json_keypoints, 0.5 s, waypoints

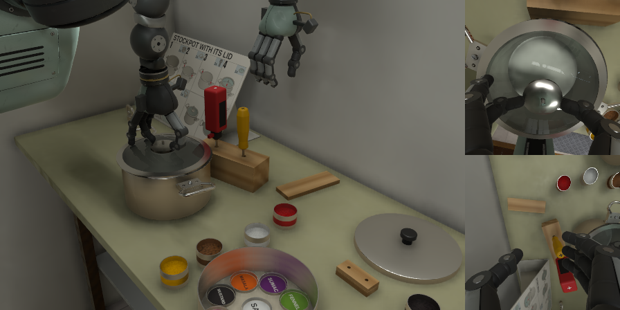R 603 -106 288, 0 0 -100, -99 15 0, 58, tips 0 -39 145, 23 37 146, 0 37 146, -23 37 146. L 391 48 141, 4 -1 -100, 10 -99 2, 48, tips 0 34 131, 23 -78 145, 0 -32 132, -23 -78 144. Base. Camera -158 -659 588, 65 59 -47, 67 -74 0
{"right": {"points": [603.6, -105.7, 408.0, 642.0, -111.7, 287.9, 564.7, -100.3, 288.1], "thumb": [0.0, -38.8, 144.7], "index": [23.0, 37.1, 146.3], "middle": [0.0, 37.0, 146.3], "ring": [-23.0, 37.3, 146.2]}, "left": {"points": [385.9, 49.5, 260.4, 394.1, 14.1, 141.1, 387.2, 81.8, 139.9], "thumb": [0.0, 33.9, 130.6], "index": [23.0, -77.8, 144.8], "middle": [0.0, -31.8, 132.5], "ring": [-23.0, -77.9, 144.4]}, "base": [0.0, 0.0, 0.000]}

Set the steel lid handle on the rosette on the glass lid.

{"right": {"points": [603.4, -105.7, 408.2, 641.8, -111.7, 288.2, 564.6, -100.3, 288.3], "thumb": [0.0, -38.7, 144.6], "index": [23.0, 37.6, 146.4], "middle": [0.0, 37.1, 146.1], "ring": [-23.0, 37.7, 146.2]}, "left": {"points": [386.4, 49.4, 281.0, 395.3, 7.4, 161.8, 387.1, 88.1, 160.4], "thumb": [0.0, 40.4, 138.1], "index": [23.0, -100.1, 131.9], "middle": [0.0, -38.4, 140.0], "ring": [-23.0, -97.0, 134.0]}, "base": [-0.1, -0.2, 0.000]}
